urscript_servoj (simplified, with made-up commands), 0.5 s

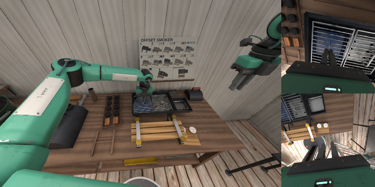R joints 115 64 -86 111 -70 110 -139, 482 -347 444, 0 -1 -100, 17 -98 1, 18. L joints 98 16 -109 83 -82 79 -105, 629 43 174, -1 8 -100, 17 -98 -8, 5. Torso joints 635. Base. Head 6 41. Camera 140 7 674, 75 8 -66, 10 -99 0
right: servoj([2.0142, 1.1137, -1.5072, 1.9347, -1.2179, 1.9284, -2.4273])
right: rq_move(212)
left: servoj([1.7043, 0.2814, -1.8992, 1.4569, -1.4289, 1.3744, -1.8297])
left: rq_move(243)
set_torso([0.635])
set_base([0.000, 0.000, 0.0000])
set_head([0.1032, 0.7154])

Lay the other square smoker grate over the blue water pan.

right: servoj([2.0136, 1.1142, -1.5075, 1.9341, -1.2188, 1.9282, -2.4286])
left: servoj([1.6981, 0.2803, -1.9010, 1.4550, -1.4337, 1.3701, -1.8293])
left: rq_move(255)
set_head([0.1020, 0.7159])
